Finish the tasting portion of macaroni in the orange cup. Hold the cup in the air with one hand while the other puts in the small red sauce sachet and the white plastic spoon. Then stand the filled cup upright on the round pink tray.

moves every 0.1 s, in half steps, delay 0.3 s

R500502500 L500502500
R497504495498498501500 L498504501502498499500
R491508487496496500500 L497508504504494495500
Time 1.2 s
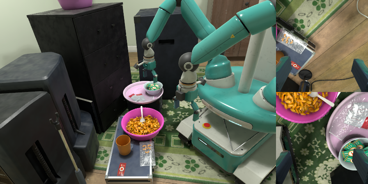C532 R508636503500600500445500583096e553523510 L540625399500600500555500417096e598527385

R479516475491490500500 L492516507510488492500
R469526460486484499500 L488526511516482487500
R460536444481480499500 L483530514519476485500
R451542431478476501500 L482532517521476484500
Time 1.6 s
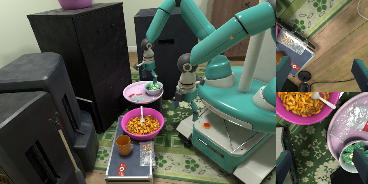C532 R505638501500600497442503581096e550525510 L539626399503600504559501419096e596529384

R447544424475474504500 L481530519524476485500
R445544421474472507500 L479528520525476484500
R444546419474474510500 L478526521526476486500
R445546416474474512500 L476526522527478487500
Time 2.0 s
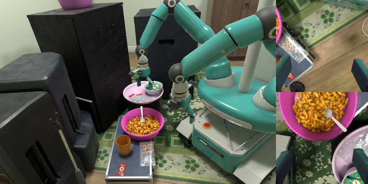C532 R495646487502598482429514569096e539533507 L535632403513597520573505431096e588538382

R447546415475476513500 L473524522529478486500
R448546414475476516500 L473522522529478486500
R451548415476478518500 L470520521530478488500
R451548415477478520500 L469518519531480490500
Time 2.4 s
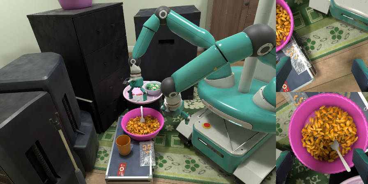C532 R483656469500593464416519551096e527546502 L530637408518589542584508446096e581549379

R453550414478480521500 L469516519532480492500
R455550413478480523500 L468514517533480493500
R459546420481484524500 L468510513531482494500
R465542432483486523500 L469508510529484495500
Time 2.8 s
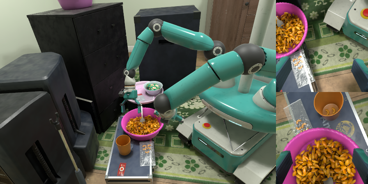C532 R473666451495586449407514533096e518560496 L523641412517576563592511462096e576562376

R476532447487490518500 L475506509526486497500
R484522466493494513500 L483504507519490497500
R490512482496498509500 L492502502511494499500
hold
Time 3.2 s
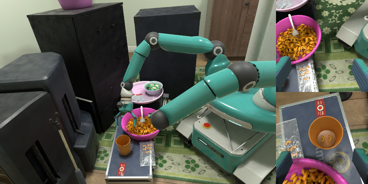C532 R466675436489578439402503521096e514574489 L517643414511560580596514476096e573573374

L500502500
R500500500500500500500
R500500500
hold
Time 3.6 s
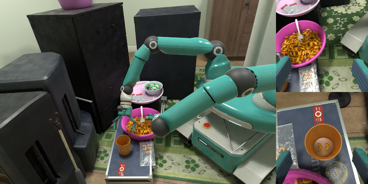C532 R464676433487577437402500520096e513576488 L516643415509556583597515479096e573576373

hold
hold
R499514494
R497532486
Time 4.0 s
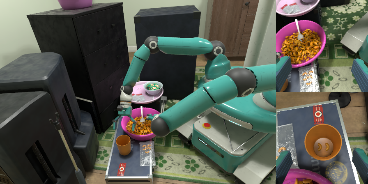C532 R464676433487577437402500520096e513576488 L516643415509556583597515479096e573576373

R496550475
R493560470
R494558469
R495550473
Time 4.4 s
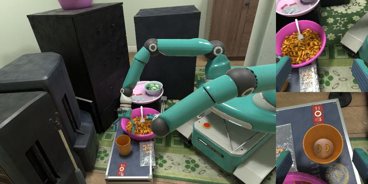C532 R464682430487577437402500520096e512582485 L516643415509556583597515479096e573576373

R496534480
R498522488
R499510494
hold
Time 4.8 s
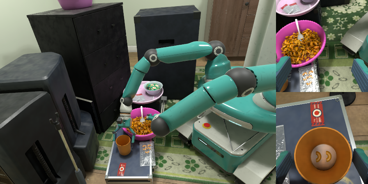C532 R463693425487577437402500520096e512593480 L516643415509556583597515479096e573576373

hold
R501500502500500500479
hold
hold
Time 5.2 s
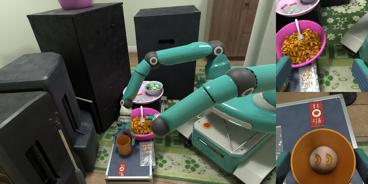C532 R462694424487577437402500520096e512594479 L516643415509556583597515479096e573576373

hold
hold
hold
hold
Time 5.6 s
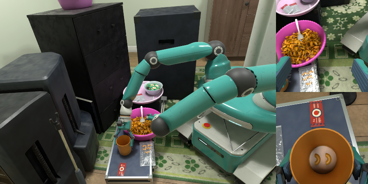C532 R462694424487577437402500520078e512594479 L516643415509556583597515479096e573576373

hold
R500492500
R500478500
R504454500500498500500
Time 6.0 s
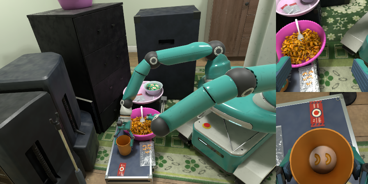C532 R462694424487577437402500520078e512594479 L516643415509556583597515479096e573576373

R514436497500496500500
R528420494500492500500
R541412491500488500500
R553408492500486500500 L497502499502498499500
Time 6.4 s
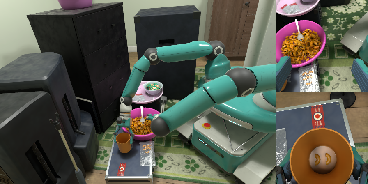C532 R464685424488577437402500519078e512585481 L516643415509556583597514479096e573576373

R562408493499484498500 L495502498507494496500
R569416501499484498500 L490504494514488492500
R576424511500484500500 L485504493519484489500
R584438525500486500500 L479510495526480488500
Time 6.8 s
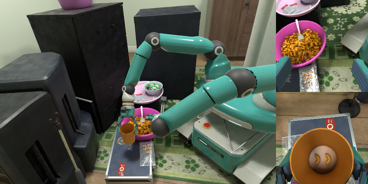C532 R474665422494577436400500510078e516565483 L515643414509554584597514481096e573577373

R591446532499488498500 L475514504527480487500
R588456536499490498500 L473520517527482487500
R578464535499490498500 L473524531524484489500
R558476527500492500500 L479524532517486493500
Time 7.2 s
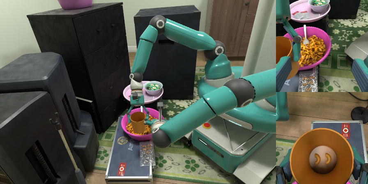C532 R492651426500577436400500500078e524547488 L511644414501538592600507496096e572588371

R539484517500494500500 L485520527511492496500
R520494507 L493512515506496499500
L498506505
R500502500
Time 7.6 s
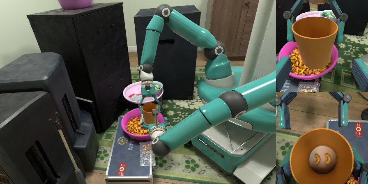C532 R505644432503577436400499495078e531538493 L506649420495525597600500505096e572600375

hold
L501502502
L499504510
L498508522
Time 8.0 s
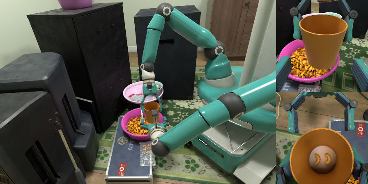C532 R505644432503577436400500494078e531538493 L506649421494524597600500506096e572601375

L498514538
L497518549
L497518549
L498516542
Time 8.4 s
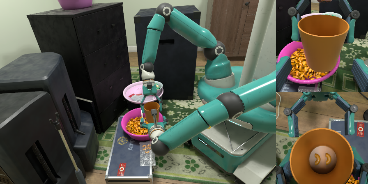C532 R505644432503577436400500494078e531538493 L506651425494524597600500506096e571601377

L497510529
L498508517
L500504509
hold
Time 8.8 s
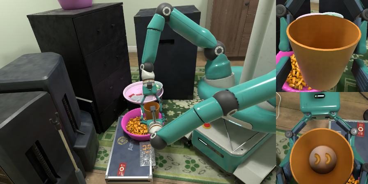C532 R505644432503577436400500494078e531538493 L505654434494525597600500506096e570602382

hold
L499502498500500500471
hold
hold
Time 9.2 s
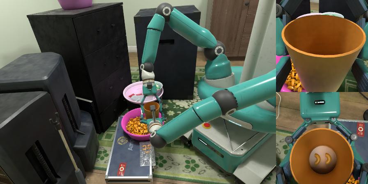C532 R505644432503577436400500494078e531538493 L505654435494524597600500506096e570602383

hold
hold
hold
hold
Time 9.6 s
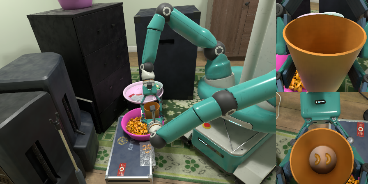C532 R505644432503577436400500494078e531538493 L505654435494524597600500506071e570602383

hold
R501500502500500500518
hold
hold
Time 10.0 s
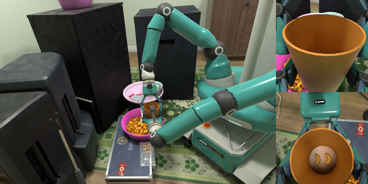C532 R505644432503577436400500494078e531538493 L505654435494524597600500506071e570602383

R502502499
hold
hold
R500496504
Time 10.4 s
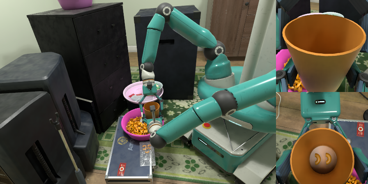C532 R505644432503577436400500494096e531538493 L505654435494524597600500506071e570602383

R499486510
R498472517
R499456523501500497500
R498450522502502495500 L503502501500498500500
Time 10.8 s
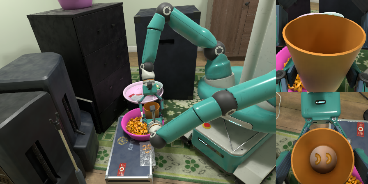C532 R505643433503577436400500494096e532537494 L505654435494524597600500506071e570603383

R497454511505504488500 L506506499500496500500
R494468494508508482460 L511512494500492500500
R491484475514510476460 L519520489500488500500
R490498465520514473460 L531530485500482500500
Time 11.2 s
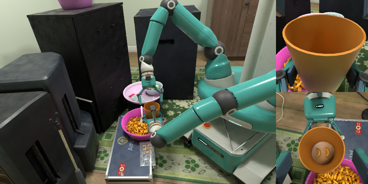C532 R505633437506577437400504496096e538531497 L506655435493524597600500508071e570601382

R489504463522518474460 L540540481500474500500
R486504466524520478462 L548546479498470501500
R484502467527522483500 L551550477498470501500
R484504470527524487500 L550548479499472498500
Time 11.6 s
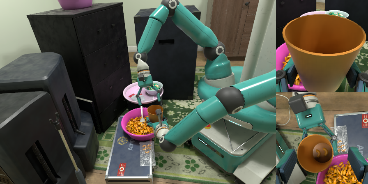C532 R502631431515583447403522507071e536532490 L511660432479524595598500521071e571593374

R480506472526526490500 L545542482499474498500
R477512474527528492500 L534534486499480498500
R474520473528530496500 L522522490500486500500
R472532474525530500500 L513514495
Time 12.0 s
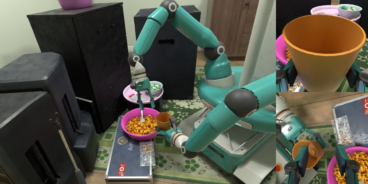C532 R499632424517591461409529528046e533534481 L522670427459525588591500542071e575592365

R470544475524532503500
R469550473522532506500 L500502500500500500500
R469552472520532507500
R470552471519534510500
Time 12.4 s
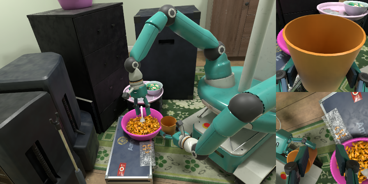C532 R492638419511597477418522553046e530540471 L525673426454525585588500548071e577593362

R469554469517534511500
R472550465513534516500
R471550463511534517500
R473548460509534520500
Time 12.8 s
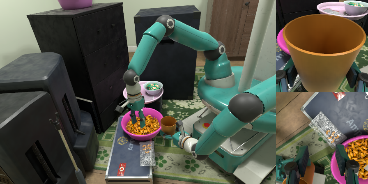C532 R486649412501599490432508573046e526550460 L525673426454525585588500548071e576593362

R475548459507534521500
R478546455504534520500
R480544454501532522500
R480546456497532524500
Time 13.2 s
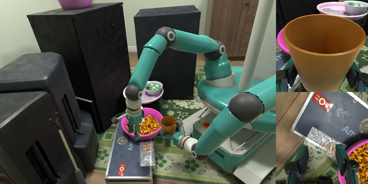C532 R480659404486599499452495588046e526560449 L525673426454525585588500548071e576593362

R479548461496532525500
R474558473493530524500
R468568488489528526500
R464578501487526526500
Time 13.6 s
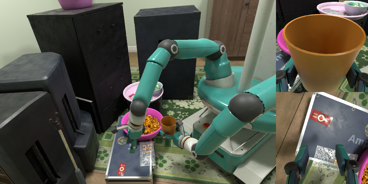C532 R475669395471595504476489596046e527572439 L525673426454525585588500548071e576593362

R465580510485522522500
R471570514486518517500
R482550512491512512500
R492530507493506508500
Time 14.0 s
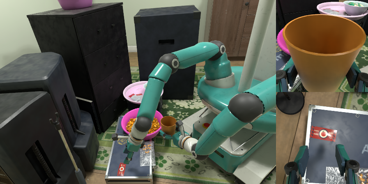C532 R468685394455589503496495600046e527587436 L525673426454525585588500548071e576593362

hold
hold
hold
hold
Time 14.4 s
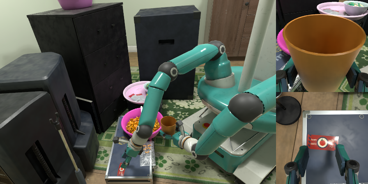C532 R466692395450586501502500600046e527593437 L525673426454525585588500548071e576593362

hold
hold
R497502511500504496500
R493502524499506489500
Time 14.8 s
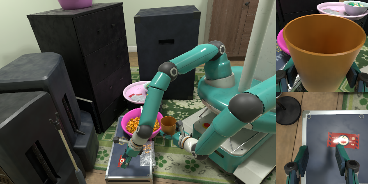C532 R465692395450586501502500600046e527593437 L525673426454525585588500548071e576593362

R490500540499508485500
R490500549499510482500
R491502546500510484500
R493502533500506487500
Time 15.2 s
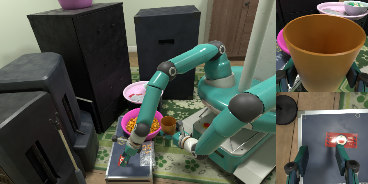C532 R464692400456590502506500600046e525593440 L525673426454525585588500548071e576593362

R498502517
hold
hold
hold
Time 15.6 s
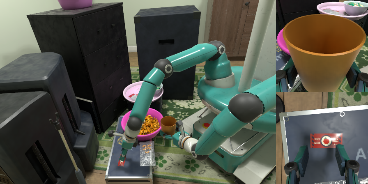C532 R463692407464593504511500599046e522592444 L525673426454525585588500548071e576593362

R496512500
R491526500
R490540503
R489544501
R491542500
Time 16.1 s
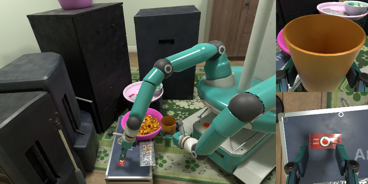C532 R462694407464593504511500599046e522595444 L525673426454525585588500548071e576593362

R494532501
R496520500
R497514499
hold
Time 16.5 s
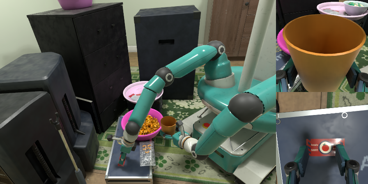C532 R460702407465593504511500599046e524606443 L525673426454525585588500548071e576593362

hold
hold
R500502500500502500490
R500502500500502500490
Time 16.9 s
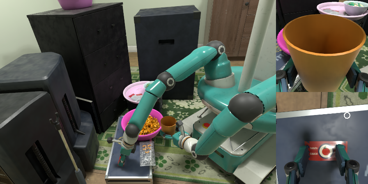C532 R460704408464593504511500599046e525609443 L525673426454525585588500548071e576593362

R502502499500500500490
R500500500500500500490
R500502500500500500490
R500502500500500500490
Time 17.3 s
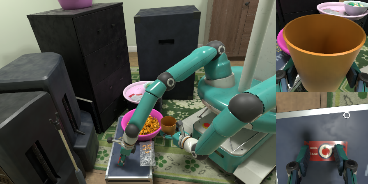C532 R460704407464593504511500599036e525609443 L525673426454525585588500548071e576593362

R501502502500500500490
R501502502500500500490
R500502500500500500490
R500504500500500500491
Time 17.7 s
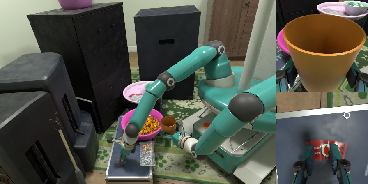C532 R460704408465593504512500599022e525609443 L525673426454525585588500548071e576593362

hold
R500502500500500500497
hold
hold
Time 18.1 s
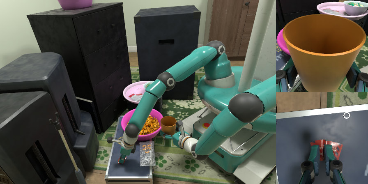C532 R460704407464593504511500599008e525609443 L525673426454525585588500548071e576593362

hold
hold
hold
hold
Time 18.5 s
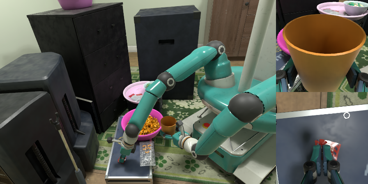C532 R460704407465593504512500599002e525609443 L525673426454525585588500548071e576593362

R500490500
R503472501
R504446500
R505428502
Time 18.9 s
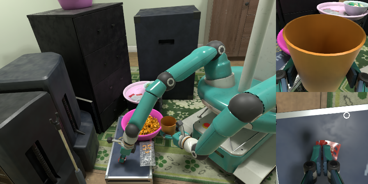C532 R460704408465593505512500599002e525608443 L525673426454525585588500548071e576593362

R506432503
R509450504
R507474501
hold
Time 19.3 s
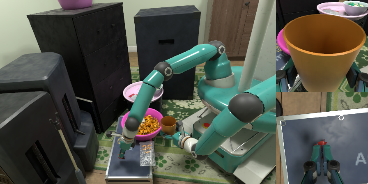C532 R461690408464593504511500599002e522592445 L525673426454525585588500548071e576593362

hold
hold
hold
hold
